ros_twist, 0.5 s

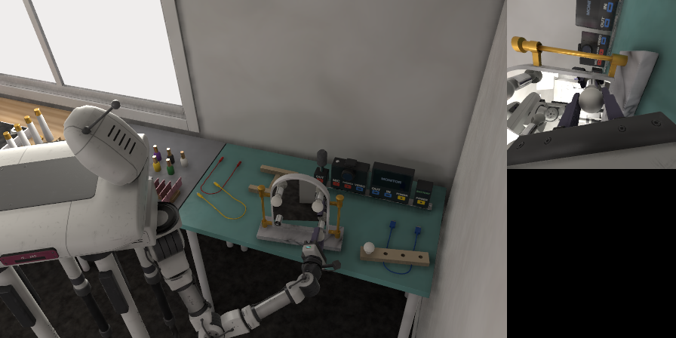R 766 140 85, 38 92 1, 34 -13 -93, 38. Base. Camera 482 -970 1415, 4 75 -66, 99 -12 -8

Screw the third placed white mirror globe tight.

twist: {linear: {x: 0.000, y: 0.002, z: 0.001}, angular: {x: 0.83, y: 2.01, z: 0.04}}
gripper: {position: 0.034}
cmd_vel: {linear: {x: 0.000, y: 0.000}, angular: {z: 0.000}}
